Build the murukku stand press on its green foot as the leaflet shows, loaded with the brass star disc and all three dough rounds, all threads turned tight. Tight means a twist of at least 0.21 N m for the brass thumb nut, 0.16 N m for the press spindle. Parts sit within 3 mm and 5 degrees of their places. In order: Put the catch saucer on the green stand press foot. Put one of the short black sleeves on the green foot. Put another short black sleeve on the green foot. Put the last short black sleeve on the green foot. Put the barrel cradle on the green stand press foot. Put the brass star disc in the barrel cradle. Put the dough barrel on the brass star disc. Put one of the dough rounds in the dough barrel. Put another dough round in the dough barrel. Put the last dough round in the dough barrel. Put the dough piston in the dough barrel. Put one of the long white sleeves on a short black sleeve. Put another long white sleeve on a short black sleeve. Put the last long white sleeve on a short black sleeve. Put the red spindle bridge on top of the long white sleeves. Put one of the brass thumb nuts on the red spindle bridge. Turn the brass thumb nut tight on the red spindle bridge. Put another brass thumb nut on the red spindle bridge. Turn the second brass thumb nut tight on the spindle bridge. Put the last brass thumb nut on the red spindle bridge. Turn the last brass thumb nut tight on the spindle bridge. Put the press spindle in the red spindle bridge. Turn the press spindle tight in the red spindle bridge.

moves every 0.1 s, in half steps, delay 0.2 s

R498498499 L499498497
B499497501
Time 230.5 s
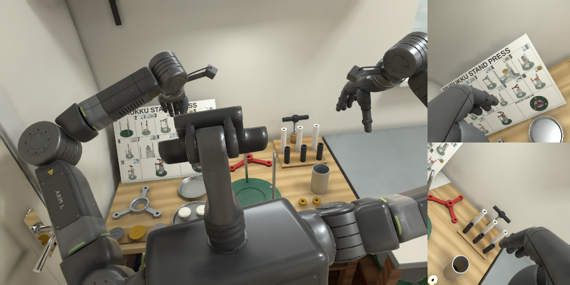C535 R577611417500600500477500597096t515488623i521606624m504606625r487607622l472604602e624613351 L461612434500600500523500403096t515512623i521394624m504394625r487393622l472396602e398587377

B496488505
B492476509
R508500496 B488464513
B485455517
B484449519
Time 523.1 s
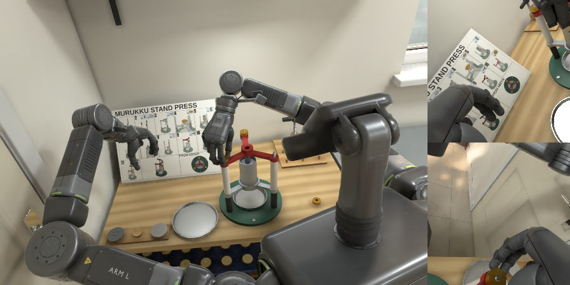C535 R489640423500600499449499414019t517530624i524564625m506565624r491540563l479539556e567618424 L430634422500600500453500412059t515490624i524416625m507416625r490459566l479461560e414614331

R500498500503582499500t502535484i497483494m500482493r499500497l500500498
R502498501500608500500t503539481i497481493m499481492l500500498
R502498501499614502500t503541479i497480492m499480491r500501497l500501498e590474513
R500498500499610502500m499480490r500501498e569444501
R500498500499606502500l500501499
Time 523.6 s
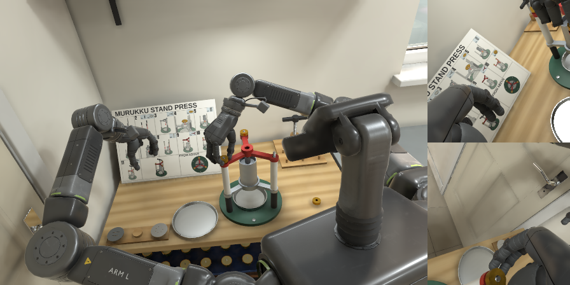C535 R489640423501600500411501455018t517531624i524563625m506564625r490540559l479539553e583615428 L430634422500600500453500412059t515490624i524416625m507416625r490459566l479461560e414615331

R500498500501600503500t502539480i496483493m498481491r500501499l500501499
R502498501502602501500t503539480e501428477
R501498503500604500500t503536483i497485494m499483492r500501499l500501499
R501498504500610500500t505539481i498482493m500480491r499501499e451428464
R503498505500614500500t506541479m500479490
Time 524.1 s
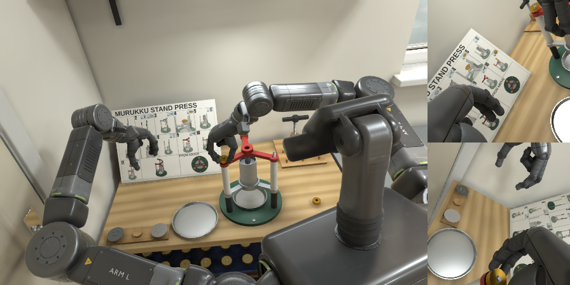C535 R488640422500600500410500544018t515531624i523562625m505565625r490541557l478541551e588598424 L429634422500600500453500412059t515490624i524416625m507416625r490459566l479461560e414615331

R503498505500616500500r500502499
R503498505503608499500t510540479e412464454
R503498505503570499500t512540479i495483493r500501500
Rt515540479m502479489
R507496504
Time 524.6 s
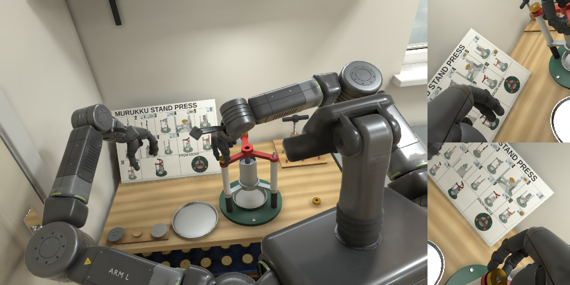C535 R488640422499600500482500598015t507531623i525560624m502564624r490543556l478542551e570586414 L429634422500600500453500412059t515490624i524416625m507416625r490459566l479461560e414615331

Rt518540479
Rt519541478i497482492
R507496504499520497500
R505496506499546497500
R503496505501548498500t518541478i494481491m505483491
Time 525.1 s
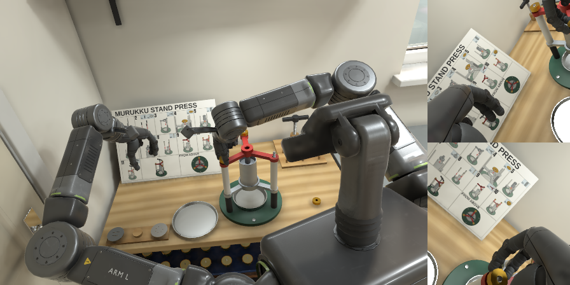C535 R488640423499600500488500599014t508532623i526560624m500561623r490543556l478542551e569586413 L430634422500600500453500412059t515490624i524416625m507416625r490459566l479461560e414615331

R503496503500528500500
R505496504500510500500t520541477
hold
Rt521541477i493480490
R503496503500508500500
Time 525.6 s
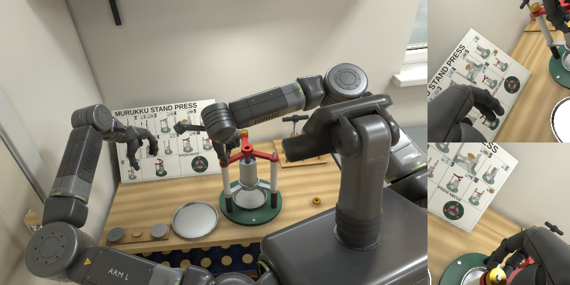C535 R488640423499600500511500599014t507532623i527559624m502562623r490543556l478542551e564586411 L430634422500600500453500412059t515490624i524416625m507416625r490459566l479461560e414615331

R505498504500532500500e470516495
R499498502500550500500t519543476i504480492m502487493
R493498502498538499500t508541478i505479492m502491495
hold
R489498507499504502500
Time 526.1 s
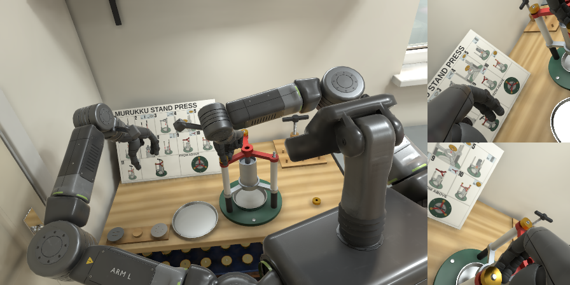C535 R490640422501600501533499594011t513532623i518564624m504552619r490543556l478542551e559588409 L430633422500600500453500412059t515490624i524416625m507416625r490459566l479461560e414615331

R487498507t511536481m500495498
Rt514532483i498477491m500492497
R485492502t514530486i499479493m500493498
R485484502t514528487i500480493
R485478502t513524490i500481494m499494499
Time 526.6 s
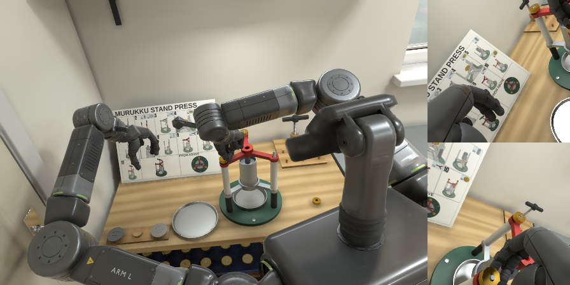C535 R491640423501600501537499593000t504542619i520561624m506551619r490543556l478542551e558588409 L430633422500600500453500412059t515490624i524416625m507416625r490459566l479461560e414615331

R485476495t511510497i498487496m499491497
R495482488t507503500i499496499m499491497l500500501
Rt505489504i501508501m500500498r500498503
Rt503474507i502518503m500509499r500499506l501498505
Rt503471506i502520503m500513500r500498506l501497507
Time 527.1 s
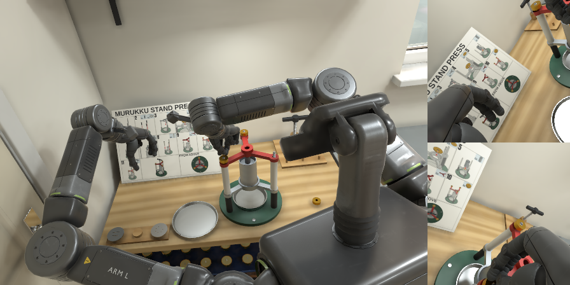C535 R487636424500600501536499593000t512552618i522549622m506558626r490543556l478542551e558587408 L429634422500600500453500412059t515490624i524416625m507416625r490459566l479461560e414615331

Rt501479504i500514502
Rr500500502l500500504
Rr500500502l500500502
Rr500500502
Rr500500502
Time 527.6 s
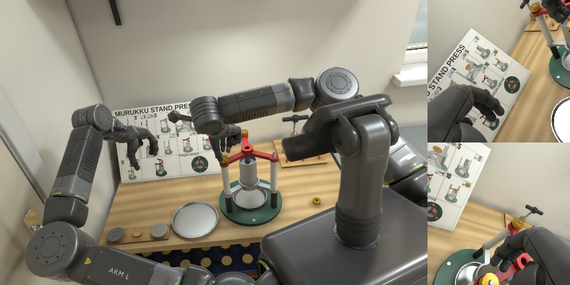C535 R488636424500600500536500593034t515522625i524571625m506571625r490541564l478539559e558587408 L429634422500600500453500412059t515490624i524416625m507416625r490459566l479461560e414615331

Rr500500502
R503498499r500499501
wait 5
R504496499
hold
hold
hold
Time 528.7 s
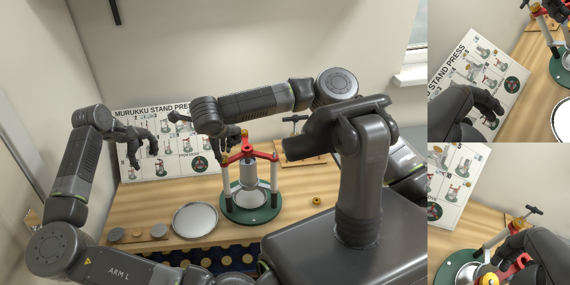C535 R488636423500600500536500593034t515522625i523571625m506571625r490540566l478539560e558587408 L430634422500600500453500412059t515490624i524416625m507416625r490459566l479461560e414615331

R503476499t500497500i500503500m500503500
R504458499500496500500t500495500i500505500m500505500
R506456500500484500500
R509470505500472500500
R517476512500466500500e541480509
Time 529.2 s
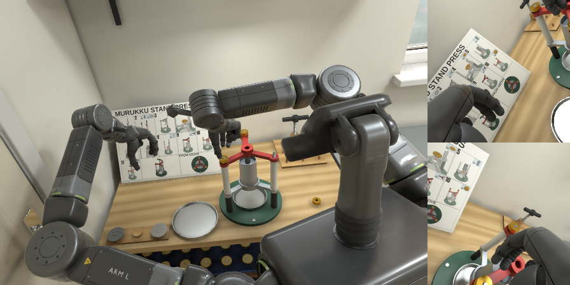C535 R489630424500600500532500595043t515518625i523576625m506576625r490540566l478539560e560585407 L429634422500600500453500412059t515490624i524416625m507416625r490459566l479461560e414615331

R526476518500464500500e555472507
R536478526499462502500e567480515
R547482531499462502500
R559488539500462500500
R568496542500462500500
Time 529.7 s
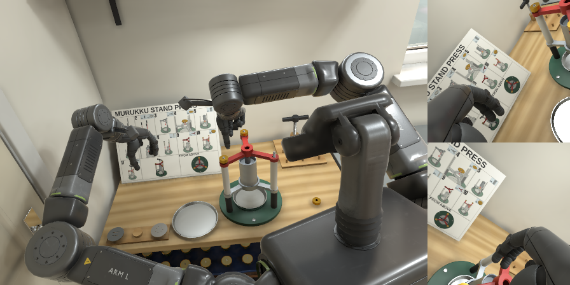C535 R495625429500600500499500600044t515517625i523576625m506576625r490540566l478539560e575580411 L429634422500600500453500412059t515490624i524416625m507416625r490459566l479461560e414615331

R577510541500462500500
R585522537500462500500
R589536530500462500500
R589548524500462500500
R588558515500462500500
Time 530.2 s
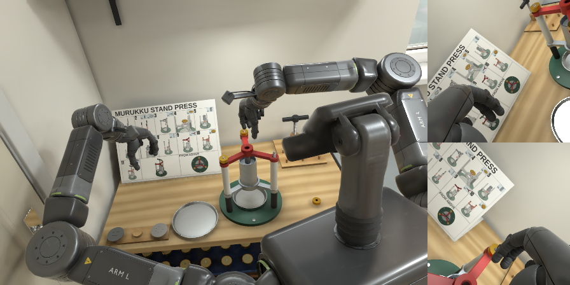C535 R515629439500600500465500594044t515517625i523576625m506576625r490540566l478539560e603589419 L430634422500600500453500412059t515490624i524416625m507416625r490459566l479461560e414615331

R586564506500462500500
R580570498499462502500
R576574490500462500500
R572578485498462499500
R569580480498462499500e585554464
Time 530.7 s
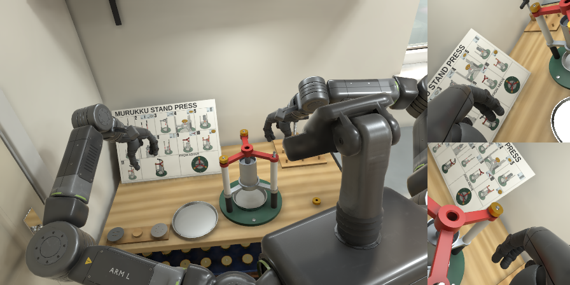C535 R536646441500600500436500577044t515517625i523576625m506576625r490540566l478539560e631607418 L430634422500600500453500412059t515490624i524416625m507416625r490459566l479461560e414615331

R565582474500462500500
R562582469500462500500
R559584466500462500500
R556582467500462500500
R553582464500462500500
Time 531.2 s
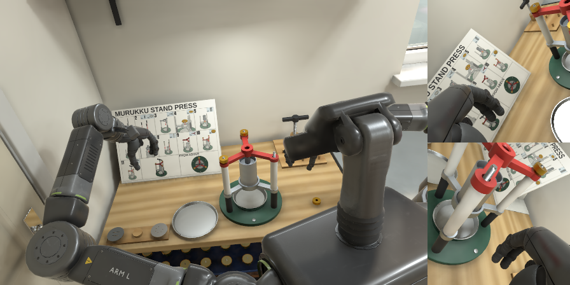C535 R553668434500600500414500550044t515517625i523576625m506576625r490540566l478539560e651621407 L430634422500600500453500412059t515490624i524416625m507416625r490459566l479461560e414615331

R551578466500466500500
R541564471500472500500
R530546478498480499500
R517524486500488500500
hold
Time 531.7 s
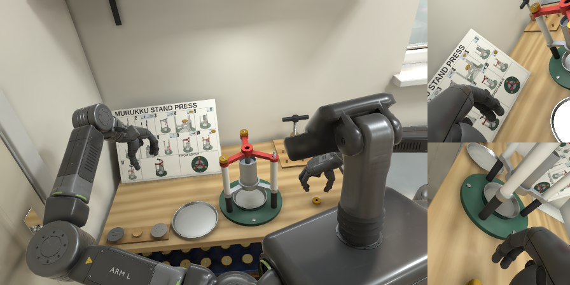C535 R564687426500600500403500524044t515517625i523576625m506576625r490540566l478539560e661628397 L430634422500600500453500412059t515490624i524416625m507416625r490459566l479461560e414615331

hold
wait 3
R498498499
hold
hold
hold
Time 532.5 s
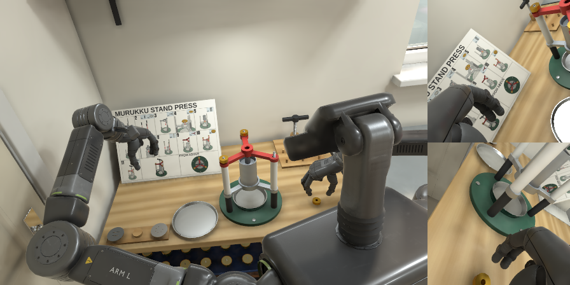C535 R564687426500600500403500523044t515517625i523576625m506576625r490540566l478539560e661628397 L430634422500600500453500412059t515490624i524416625m507416625r490459566l479461560e414615331

R499514497
R499528497
R499538497
R501536498
R501532498
R501524498500500500500
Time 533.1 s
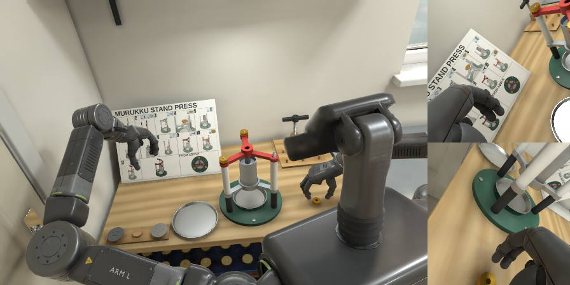C535 R564694426500600500403500523044t515517625i523576625m506576625r490540566l478539560e660630398 L430634422500600500453500412059t515490624i524416625m507416625r490459566l479461560e414615331

R501512498
hold
hold
Rt500508500i500494500m500494500
Rt500513500i500489500m500489500
R501498498t500514500i500488500m500488500
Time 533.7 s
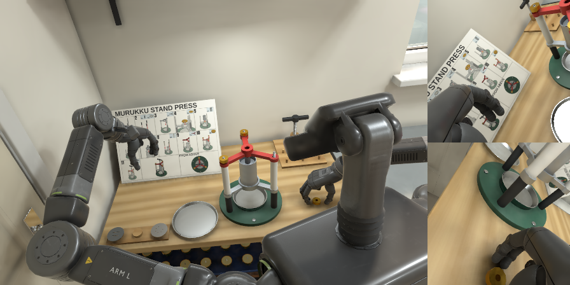C535 R564698426500600500403500523044t515517625i523576625m506576625r490540566l478539560e660631399 L430634422500600500453500412059t515490624i524416625m507416625r490459566l479461560e414615331

Rt500508500i500491500m500491500
Rt501506498i500498499m500498499
Rt502515495i499495498m500494497r500500497l501501498
Rt503523491i498492496m499491495
Rt502521493i499491497r500500497l501501497
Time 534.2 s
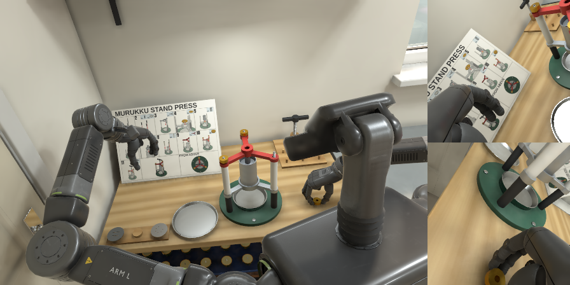C535 R564698426500600500403500523022t515529625i524565625m506566626r490540566l478539559e660631399 L430634422500600500453500412059t515490624i524416625m507416625r490459566l479461560e414615331

Rt502521493i499488497m500488495r500500497
Rr500500497l500500498
Rr500500497l500500498
Rt501514496i498492498m500491497r500500497l500500498
Rl500501498
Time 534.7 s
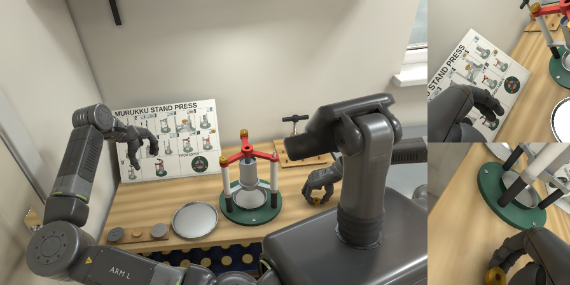C535 R564698426500600500403500523019t515531624i525564625m507566625r490540561l479540555e660631398 L430634422500600500453500412059t515490624i524416625m507416625r490459566l479461560e414615331

R501494498i498493498r500501498l500501498
R501476498m499492497r500501498l500501498
R496452501
R484426505500498500500e493476510
R470408508500496500500r499501499l500501499
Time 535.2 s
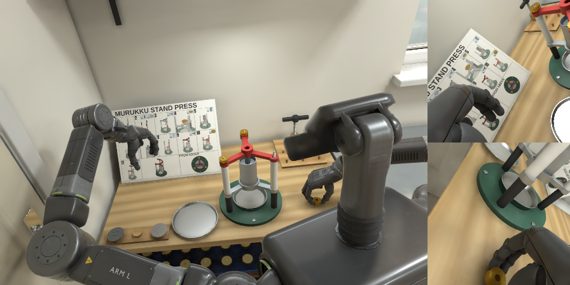C535 R564693426500600500403500523020t515530624i524565625m506566625r490541557l478541552e660630398 L430634422500600500453500412059t515490624i524416625m507416625r490459566l479461560e414615331

R461398511500496500500
R455396509498496499500
R455394505500496500500r500502499
R456392501500496500500e458454535
R459392496500494500500
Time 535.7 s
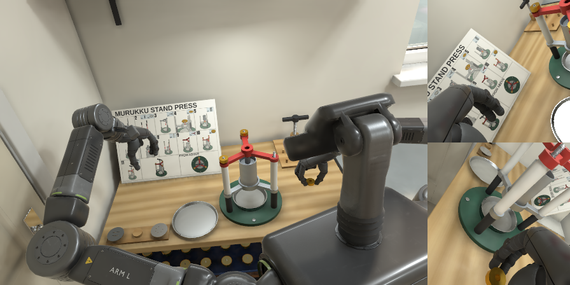C535 R555671428500600499402500520020t515530624i524565625m506566625r490542556l478542551e653622406 L430634422500600500453500412059t515490624i524416625m507416625r490459566l479461560e414615331

R459392489500494500500
R459396483500494500500
R452398479500494500500
R440410479500494500500e435444528
R428428482500492500500e424446529
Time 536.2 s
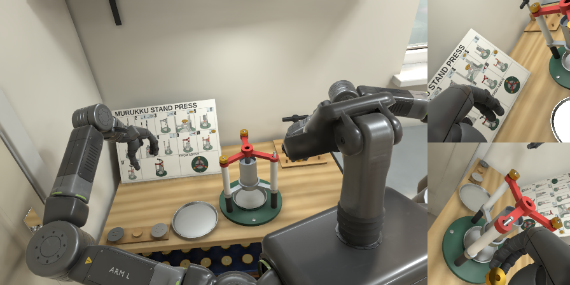C535 R544643426500600500401500515020t515530624i524565625m506566625r490543555l478542551e642610413 L430634422500600500453500412059t515490624i524416625m507416625r490459566l479461560e414614331

R430452489500494500500e430458524
R443472495500496500500
R469486499
Rt500515496
R503498499
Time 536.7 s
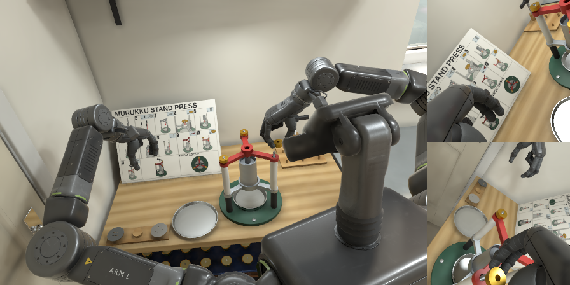C535 R527630424501600499401501510020t515530624i524565625m506566625r490543555l478542551e626601419 L429634422500600500453500412059t515490624i524416625m507416625r490459566l479461560e414615331

hold
hold
hold
hold
hold
R504498499
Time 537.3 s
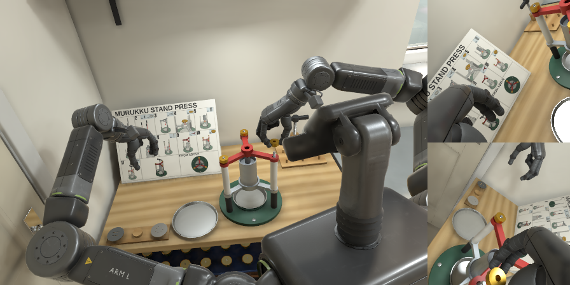C535 R527630424501600500401501510020t514530624i523564625m506566625r490543555l478542551e626601419 L430634422500600500453500412059t515490624i524416625m507416625r490459566l479461560e414615331

hold
R503498499
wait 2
R501512498497500501500
R501524498496500501500
R500528500
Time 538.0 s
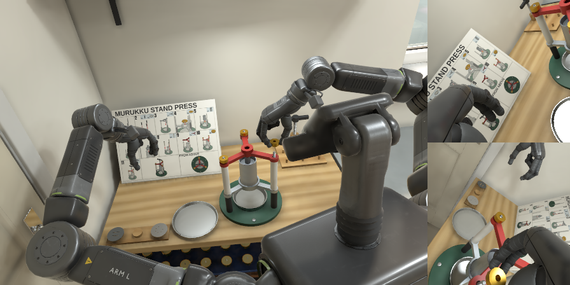C535 R527631424500600499401500510020t514530624i523564625m506566625r490543555l478542551e627601419 L430634422500600500453500412059t515490624i524416625m507416625r490459566l479461560e414615331

R503522499
R503518497
R503514499
R503514499
R503516499
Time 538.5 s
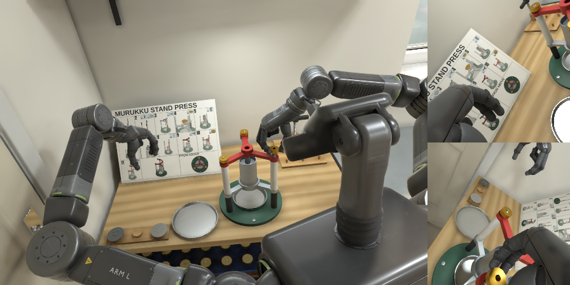C535 R527637424500600497401501510020t514530624i523564625m506566625r490543555l478542551e627604420 L430634422500600500453500412059t515490624i524416625m507416625r490459566l479461560e414615331

R501510498
hold
Rt502516495i499492498
Rt503518494i499492497m500491497
R503500499
R503500499502506501500t503521493i498490497m500490497
R501500498504516501500t503522492
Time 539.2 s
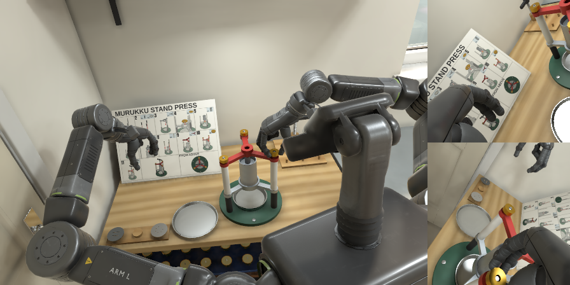C535 R527639424500600498401500510020t514530624i524564625m506565625r490543555l478542551e627605420 L430634422500600500453500412059t515490624i524416625m507416625r490459566l479461560e414615331

R501498498504540501500m500489496e504468487
R501500498503570499500m500490496
R501500498501592498500t502519494i499491497m500491497
R499500497500600500500t502514496i499493498m500493498
R498500499502604501500t502516495i499492498m500492497
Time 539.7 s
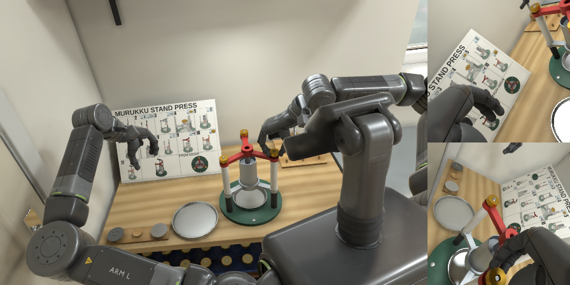C535 R527639424500600499415500553019t514530624i523564625m506566625r490543555l478542551e626597417 L430634422500600500453500412059t515490624i524416625m507416625r490459566l479461560e414615331

R500500500502608501500t503518494i499492497m499491496e416430488
R500500500500608500500t503520494
R499500502500608500500i498492498e395442482
R499498502501608498500t503522493i498491498m500490497
R501498503501608498500t504523492e395460475
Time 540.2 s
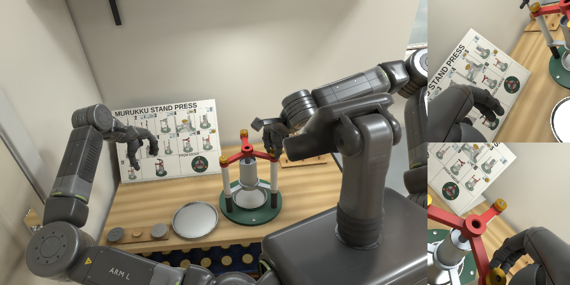C535 R526639424499600500493500600019t514530624i524563625m506565624r490543555l478542551e606581414 L430634422500600500453500412059t515490624i524416625m507416625r490459566l479461560e414615331

R501500503498608499500t502514496i499495498m500494498e402458465
R504500501500608500500t501502499i500499499m500499499
R504500501500574500500t501499500i500501500m500501500
R504500499498492499500t501499500i500502500m500501499e503498497
R505496497498420499500t501499500i500503500m500502500
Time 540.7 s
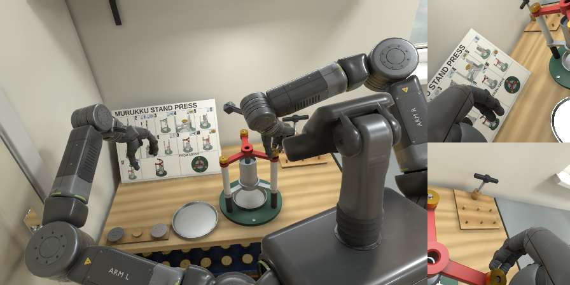C535 R526639425500600501572500569022t513528624i523564625m506566625r490543555l478542551e584574408 L429634422500600500453500412059t515490624i524416625m507416625r490459566l479461560e414614331

R508494494500390500500t501498500i500503500m500502500
R508496494500384500500t500497500i500503500m500503500e602526521
R505498497500382500500m500501500e610540522
R501498498499382502500t500498500i500502500m500501500r500499502l500499501
R501498498499384502500i500502501r500498506l501498505e607568521
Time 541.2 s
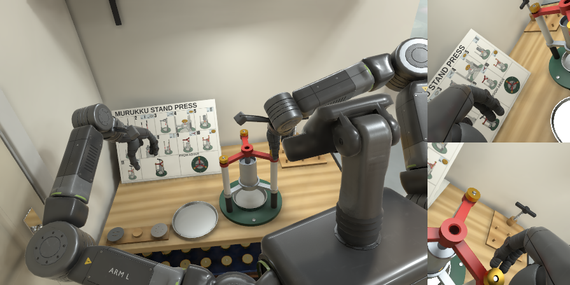C535 R527639424500600500493500600029t514524624i523568625m506569625r490543555l478542551e606578411 L430633422500600500453500412059t515490624i524416625m507416625r490459566l479461560e414615331

R503498499499386502500t501499500r500499504l501497504
R504496499501392503500t501500500i500501500m500501500r500497504l500499504
R504498501499400502500m500501501r500498504l500500503
R502498501499402502500
R500498500499402502500e500588534
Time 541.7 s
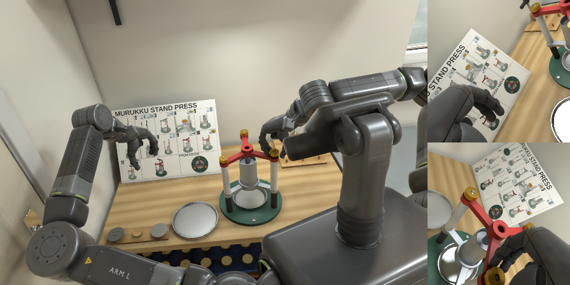C535 R527639424501600500413501550032t515523624i523570625m506570625r490539562l478540557e627596416 L430634422500600500453500412059t515490624i524416625m507416625r490459566l479461560e414615331

R500498500499400502500t500505500i500496500m500495500r500501503l501499502e473612546
R502500501498392499500m500494500r500501502
R502498501498384499500t500505500i500496500m500494499
R501498498500384500500t501500500i500501500m500499499
R501498496499432502500t501505499i500498500m500497499r500500499
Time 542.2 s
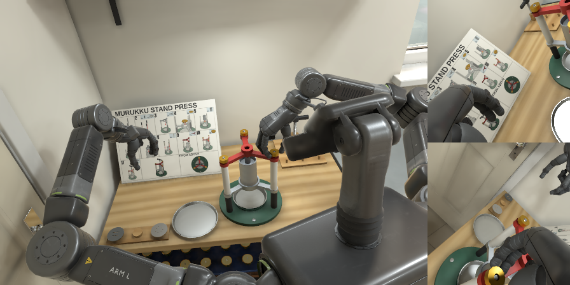C535 R527639425501600500408501460024t515528624i524568625m506566626r490540566l479539559e619616425 L430634422500600500453500412059t515490624i524416625m507416625r490459566l479461560e414615331

R503498497499520502500t501513496i499494498m500494497r500500497l500500498
R505498497500588500500t502522493i499490497m500490496l501500497
R505498497500610500500i499491497r500500497e569468473
R503496497500610500500t503520493i499490497m500490496r500500497l501501497
R501496496502608501500m500489496r500500497
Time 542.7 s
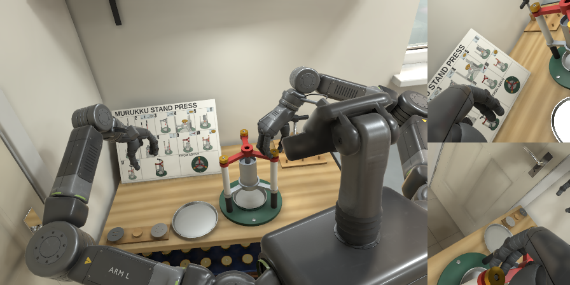C535 R527639424501600500403500478020t514530624i524566625m506565624r490540563l479539557e622615424 L430634422500600500453500412059t515490624i524416625m507416625r490459566l479461560e414615331

R501498498501604503500t504519494r500500497l500500498e512446481
R501498498501604503500r500501497l500500498
R501496496500606500500
R499498497500610500500t504520493r500501498l500501498
R499498497502614501500e414426494
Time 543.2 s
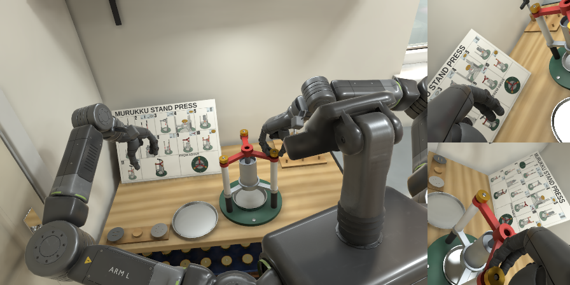C535 R527639424500600499425501566020t515530624i524565625m507564625r490541558l479540553e624602420 L430634422500600500453500412059t515490624i524416625m507416625r490459566l479461560e414614331

R499496497503616499500e400418485
R499496497503618499500i498491498m499490496r499501499l500501499e391424481
R498498499501618498500e390416462
R500498500501616498500t503517495i499493498m499492497r500501499e393406439
R502498501503618499500t502506498i500497499m500497499r501500500e396418432
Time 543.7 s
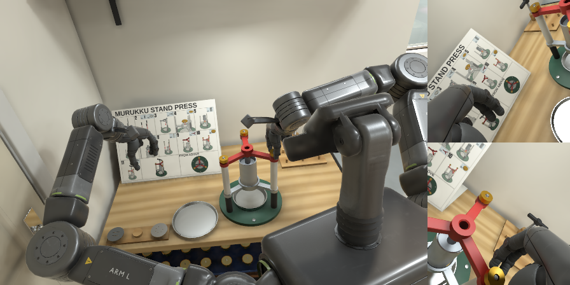C535 R527639424500600499527501596019t515530624i524565625m506564624r490542557l478541551e600583416 L430634422500600500453500412059t515490624i524416625m507416625r490459566l479461560e414615331

R502496501503612499500t500499500i500501500m501500500l500499501
R502496501500576500500i500501500m501501500r500499501e441488480
R502498501500532500500t501499500i500502500m500502500
Rt501498500i500503500m500502500
Rt501497500i500503500m500503500
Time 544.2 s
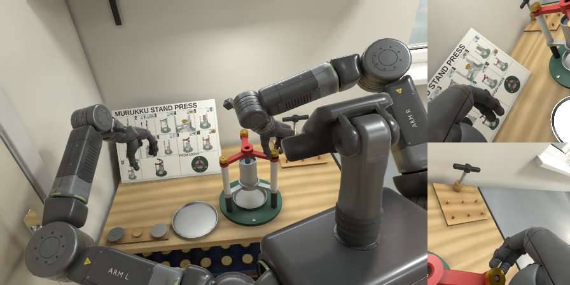C535 R526639424500600500580500560025t514527624i524567625m506566625r490541557l478540552e582572406 L429634422500600500453500412059t515490624i524416625m507416625r490459566l479461560e414614331

R503498499i500501500
R502498501500480500500t500498500m500502500r500500502l501500501
R502498501500436500500i500501500
R504498499500400500500m500501500r500501504l501498503
R507498498500386500500m500501500r500500504l500499505e595514517
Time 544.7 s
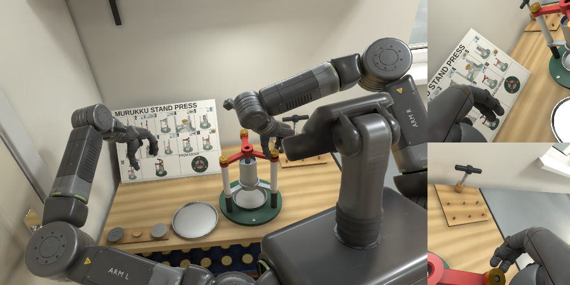C535 R526639424500600500559500581030t515524624i524569625m507570625r491541559l479540553e586572407 L429634422500600500453500412059t515490624i524416625m507416625r490459566l479461560e414614331

R505498497499384502500
R503496497499384502500t500499500r499500502e610542522
R503498499500384500500r499500502l500500502
R503498499500384500500e605568520
R504500499499386502500i500501500r500500502
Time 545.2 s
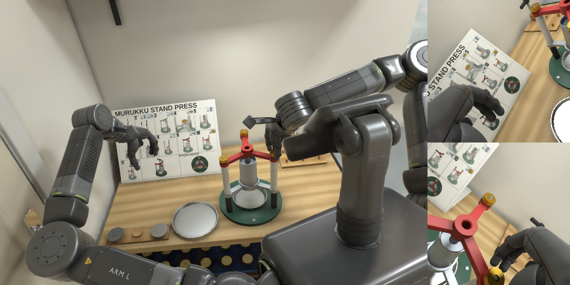C535 R527639424501600500460500592032t515523624i524570625m507570625r490541564l478539559e612581412 L430634422500600500453500412059t515490624i524416625m507416625r490459566l479461560e414614331

R504498501499394502500
R504498501499402502500r500499501e548564513
R500498500499404502500r500499501e524572522
R500498500499404502500i500501500e499594537
R502500501498400499500t500504500i500497500m500495500e473608546
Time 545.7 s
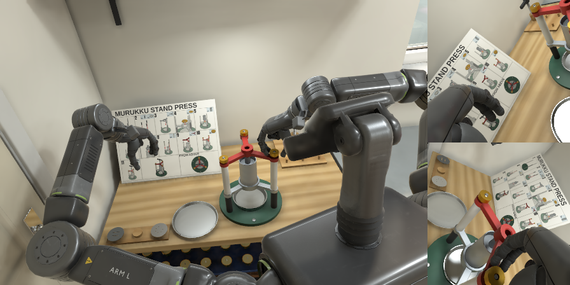C535 R527639424500600501405500532032t515523624i524571625m507570625r490540566l478539559e628599417 L430634422500600500453500412059t515490624i524416625m507416625r490459566l479461560e414615331

R502500501498392499500
R502500501498384499500i500496500m500495500
R501496498500384500500t500503500i500497500m500501500
R501498496499440502500t500503500i499501500m500501500 L501496496
R503498497500530500500
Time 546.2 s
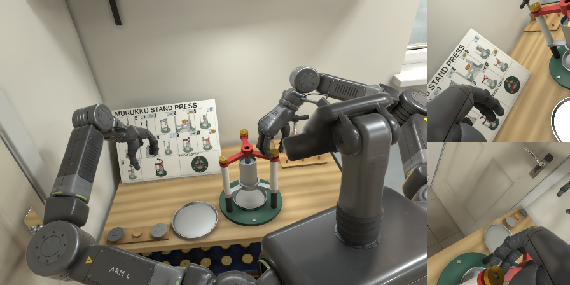C535 R527639425500600500420500441025t515527624i524568625m506567625r490540566l478539559e615617427 L430634422500600500453500412059t515490624i524416625m507416625r490459566l479461560e414615331

R507498498500592500500t500503499i499499500m500497499
R506498495502612501500t501511497i500493499m500493498r500501498l501500498e570466471
R501498496502612501500t502519494i499489497m499489496r500500497
R501498498499606502500t503519494i499489497m499488496r500500497l501501497
R500498500499604502500t503519494m499488496r500500497e510448482
